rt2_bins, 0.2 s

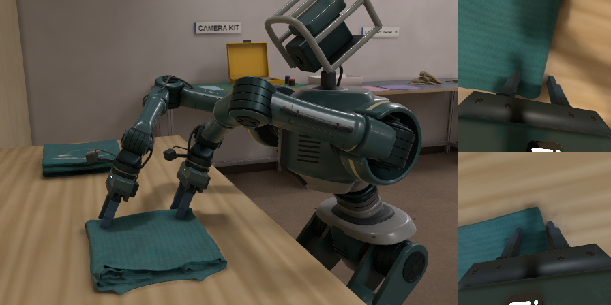R 564 -182 825, 42 -6 -90, -16 -99 -1, 51. L 383 -150 825, 42 -6 -90, -17 -99 -1, 52. Base. Camera 810 955 1269, -45 -86 -24, -88 47 -1

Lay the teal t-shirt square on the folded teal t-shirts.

0 128 128 128 128 128 126 148 128 128 128 128 128 128 148 128 128 128
